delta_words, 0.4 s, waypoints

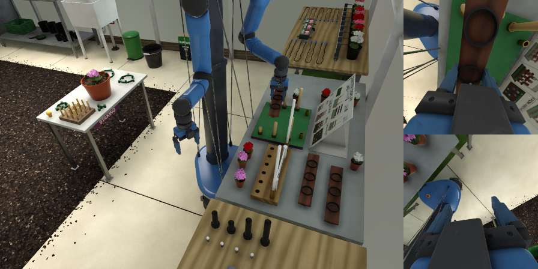R -133 876 919, 0 100 0, -81 0 -59, 94. L 370 925 1331, 1 100 1, 94 -1 -34, 55. Base. Camera 1097, -5 66 75, 100 8 0

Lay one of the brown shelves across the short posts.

R right 1 L left 51 down 57 away 1 cw 3 close 10 B500500500
